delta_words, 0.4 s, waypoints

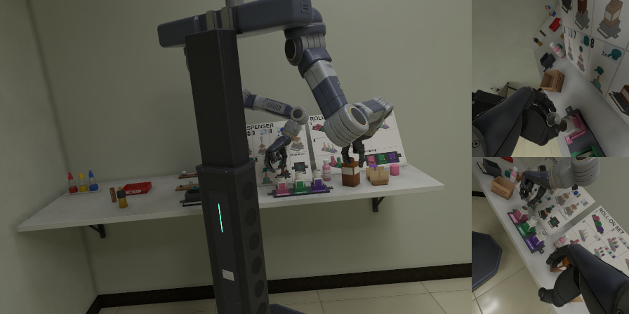R 401 392 1304, 0 100 0, -42 0 91, 49, tips 15 15 124, 24 78 126, 7 79 125, -10 40 66, -22 39 59. L 124 424 1441, 1 98 -17, 100 0 3, 22, tips 15 -27 124, 23 -64 125, 6 -64 125, -10 -43 56, -22 -42 51. Base. Camera 532, -3 24 97, 99 12 0

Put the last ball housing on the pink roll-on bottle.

R left 1 up 1 tipaway 0 open 1t500500500i500500500m500500500r500500500l500500500 L right 10 down 3 near 3 cw 1 tipright 1 close 15t500492498i500503499m500504498r500501500l500500500 B500500500
